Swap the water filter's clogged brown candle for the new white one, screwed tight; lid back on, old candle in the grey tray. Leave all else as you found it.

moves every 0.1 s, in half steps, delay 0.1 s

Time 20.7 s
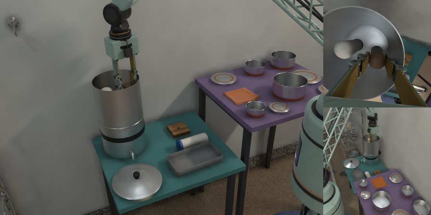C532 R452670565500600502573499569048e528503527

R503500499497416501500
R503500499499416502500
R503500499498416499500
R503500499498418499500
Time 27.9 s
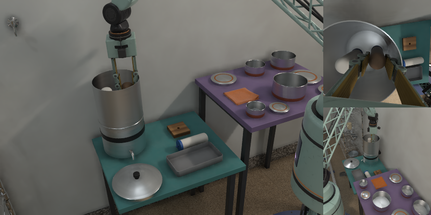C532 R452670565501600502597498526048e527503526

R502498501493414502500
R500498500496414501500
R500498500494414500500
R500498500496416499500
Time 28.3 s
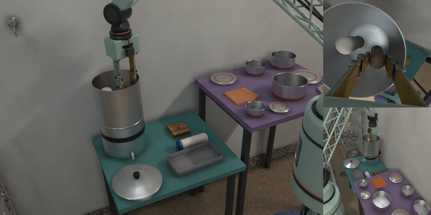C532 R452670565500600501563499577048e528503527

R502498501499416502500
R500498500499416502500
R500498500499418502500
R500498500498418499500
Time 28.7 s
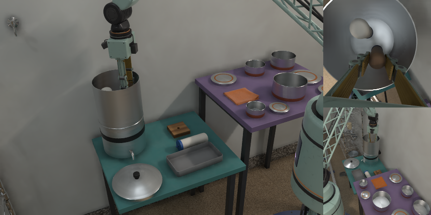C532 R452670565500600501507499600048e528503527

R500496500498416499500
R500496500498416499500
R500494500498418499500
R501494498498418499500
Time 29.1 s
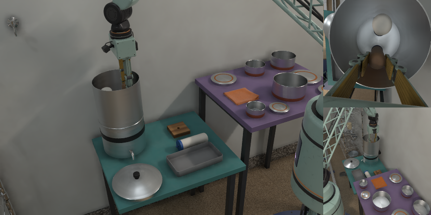C532 R452670565500600500449500586048e528503527

R501492498498416499500
R501490498498418499500
R501490498500442500500
hold
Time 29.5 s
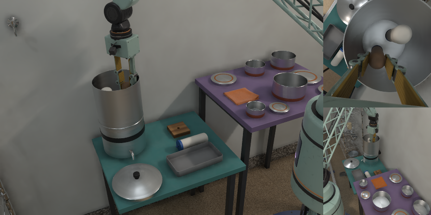C532 R452670565500600500410500543048e528503527

R501490498500496500500
hold
R501490498498500499510
R501490498498500499508
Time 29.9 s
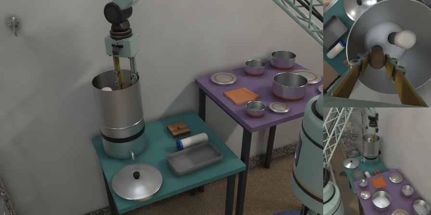C532 R452670565500600500407500538048e528503527

hold
hold
R500504500501502498500
R500496500500524500500
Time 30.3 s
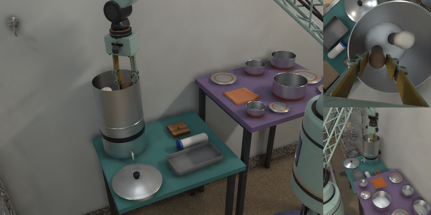C532 R452669565500600500408500538056e529502527

R500486500500556500500
R501478503500578500500
R500474500500584500500
R500472500500584500500
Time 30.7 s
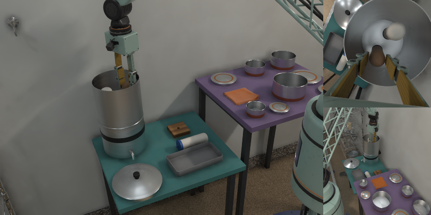C532 R452665565500600500437500577056e530500526

R500474500500584500500
R500480500500584500500
R500484500498584499500
R500486500498582499500
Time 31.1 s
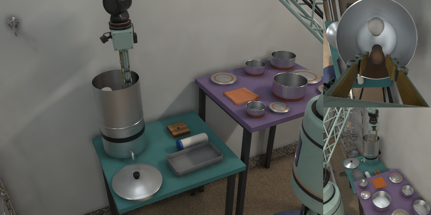C532 R452661565499600500485500599056e532498525

R500490500498582499500
R500494500500582500500
R500496500501584498500
R500498500501584498500
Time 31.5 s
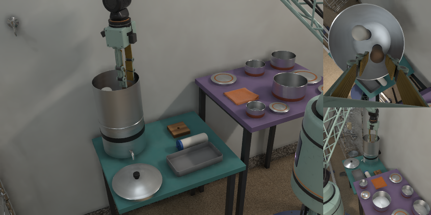C532 R452658565500600500551500586056e533497525

R498500499500582500500
R500500500500582500500
R502500501500584500500
R502502501500584500500
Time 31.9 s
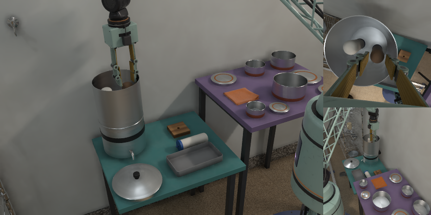C532 R452658565500600500588500548056e533497525

R503502499500584500500
R503502499500584500500
R503502499500584500500
R500502500499582502500
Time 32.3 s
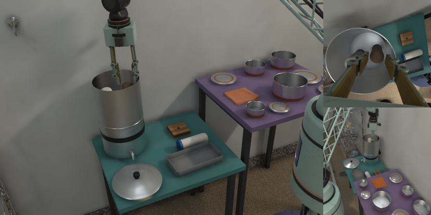C532 R452658565500600500598500481056e532497525

R500504500499582502500
R500506500500584500500
R500512500500584500500
R500518500500582500500
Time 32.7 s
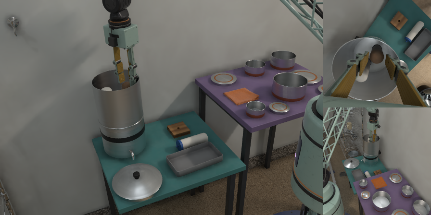C532 R452660565500600500569500428056e532498525

R500522500500582500500
R500524500500584500500
R500528500500584500500
R500528500500582500500
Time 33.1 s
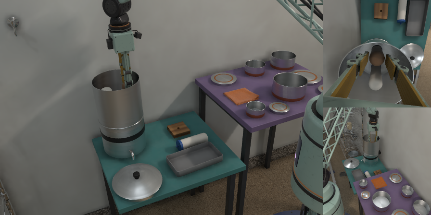C532 R452665565500600500515500401056e530501526

R497530501500580500460
R500524500502560501460
R500512500502530501460
R500502500502506501460
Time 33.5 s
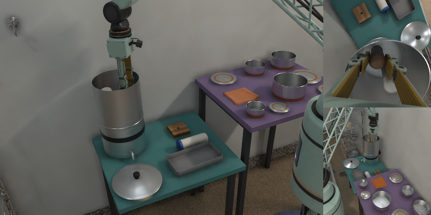C532 R452669565500600500473500404048e528503527

R500502500500498500490
R500502500500478500490
R500502500500446500490
R500500500500422500500
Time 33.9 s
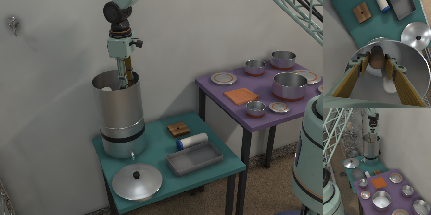C532 R452669565500600500482500402048e528503527

R500500500500416500500
R500500500500414500500
R500500500500416500500
R500500500500416500500
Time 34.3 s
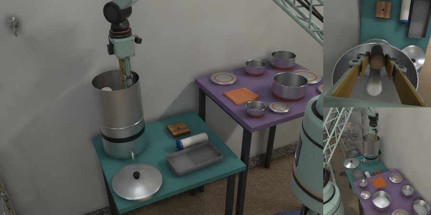C532 R452669565500600500549500413048e528503527

R500500500500416500500
R500500500500416500500
R500500500500418500500
R500500500500418500500
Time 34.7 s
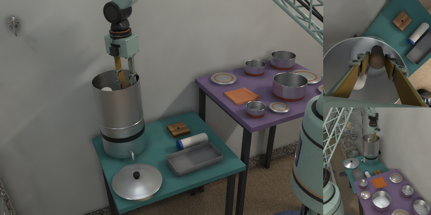C532 R452669565500600500590500457048e528503527

R500500500500416500500
R500500500500416500500
R502500501500416500500
R502500501500418500500
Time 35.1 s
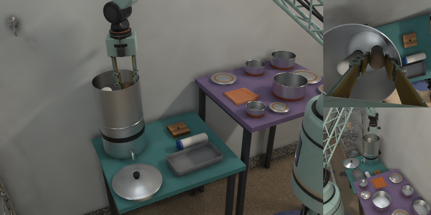C532 R452669565501600502599499515048e528503526

R502500501496414501500
R500500500493412502500
R502502501496414501500
R502502501496414501500
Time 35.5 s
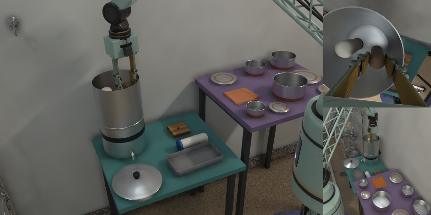C532 R452669565500600501571499570048e528503527

R502502501496416499500
R502500501497416501500
R502500501497418501500
R502500501497418501500
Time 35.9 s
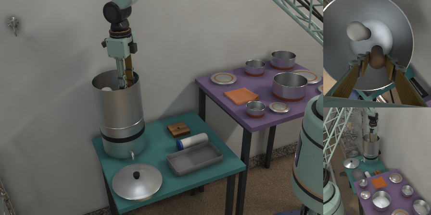C532 R452669565500600501518499598048e528503527

R502500501498416499500
R502500501498416499500
R502500501498418499500
R502498501498418499500
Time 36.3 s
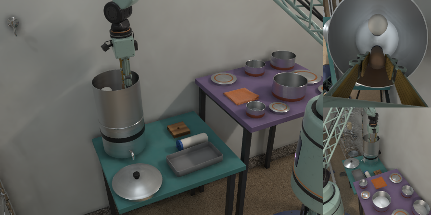C532 R452669565499600500459499591048e528502527

R500496500499416497500
R500496500501416498500
R500494500501418498500
R502494501498436499500
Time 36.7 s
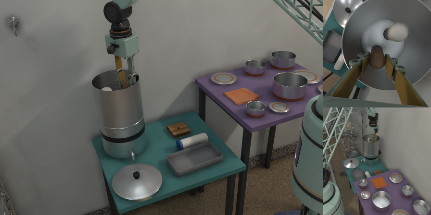C532 R452669565500600500414500551048e528502527

R502494501498468499500
hold
R500494500501500498500
hold
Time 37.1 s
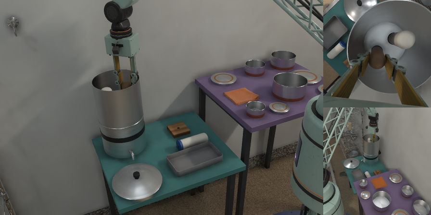C532 R452669565499600500408500538048e529502527

hold
R502494501501500498510
R500494500501500498508
hold
hold
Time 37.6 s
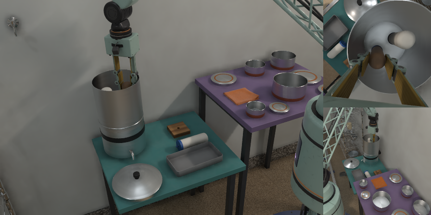C532 R452669565500600500407500538054e529502527

hold
hold
R502498501500514500500
R502492501500536500500
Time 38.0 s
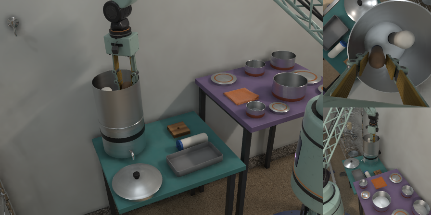C532 R452668565500600500408500538056e528502527

R500486500500558500500
R498478499500572500500
R500474500500580500500
R500472500500582500500
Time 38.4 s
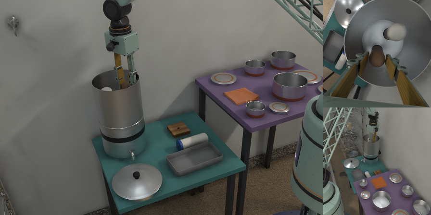C532 R452665565500600500433500574056e530500526

R500476500500584500500
R500480500500584500500
R501484498498582499500
R500488500498582499500
